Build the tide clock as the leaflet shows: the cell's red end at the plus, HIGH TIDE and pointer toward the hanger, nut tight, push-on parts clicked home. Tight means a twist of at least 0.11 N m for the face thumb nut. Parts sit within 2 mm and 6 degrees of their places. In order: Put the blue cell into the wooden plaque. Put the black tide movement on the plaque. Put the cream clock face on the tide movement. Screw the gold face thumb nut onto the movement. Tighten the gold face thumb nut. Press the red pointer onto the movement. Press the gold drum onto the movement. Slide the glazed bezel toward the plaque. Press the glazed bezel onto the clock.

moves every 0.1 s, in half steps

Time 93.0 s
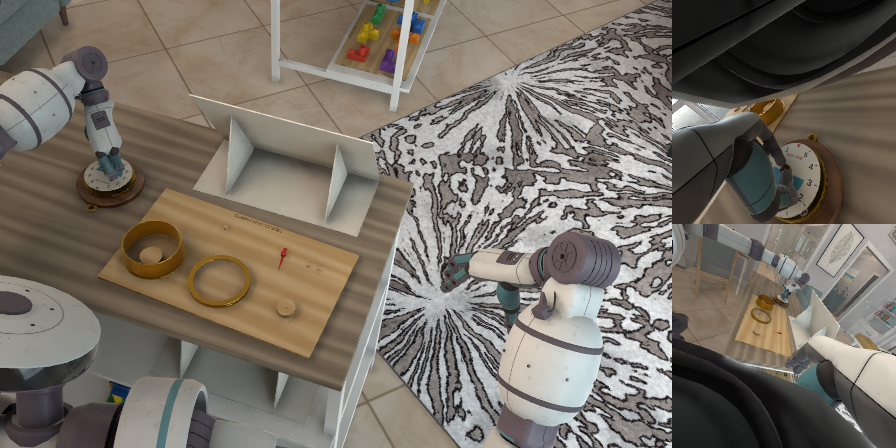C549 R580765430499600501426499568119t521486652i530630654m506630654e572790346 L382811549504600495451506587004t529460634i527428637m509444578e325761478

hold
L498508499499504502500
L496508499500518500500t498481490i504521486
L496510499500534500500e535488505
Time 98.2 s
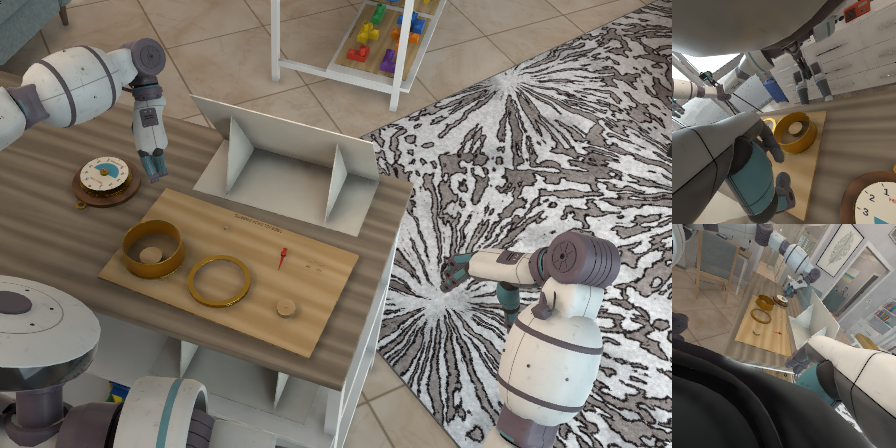C549 R580765430499600501426499568119t521486652i530630654m506630654e572790346 L415793531501600496461504592007t524461633i526422635m509446593e340731476

L617500446498434495500e442560509
L617498444498434495500e451562510
L617500444500434494500
L617498446502434494500
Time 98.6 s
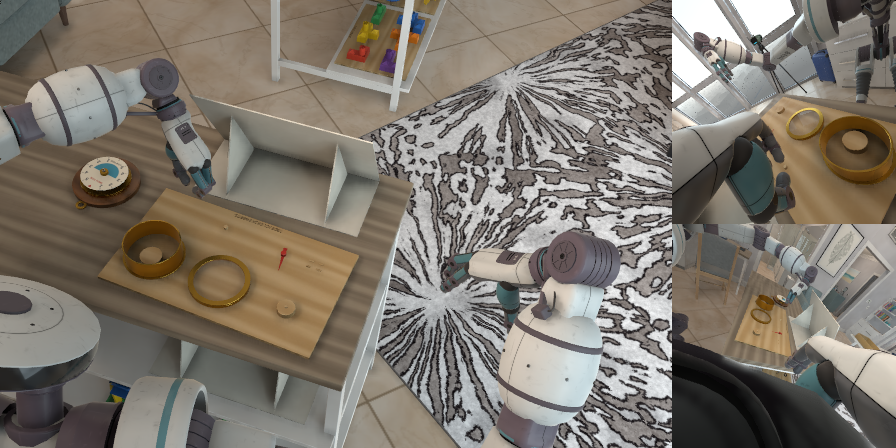C549 R580765431499600501426499568119t521486652i530630654m506630654e572790346 L439793521502600496425504566007t524462633i526422635m509446593e332739477

L617498444500434496500e495466491
L617500444500434496500e508444486
L615508445502436494500e521436485
L605518448502440494500e531444487
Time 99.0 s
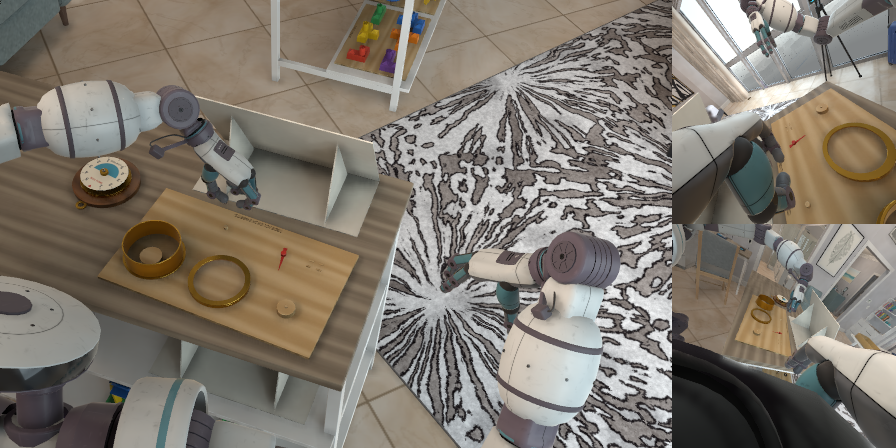C549 R580765430499600500426499568119t521486652i530630654m506630654e572790346 L462794510503600498403504526007t524462633i526422635m509446593e335729475

L589526456502450494500e535454488
L573534465501460496500e541460489
L558540474501468496500e539478494
L550544477501472496500e538490498
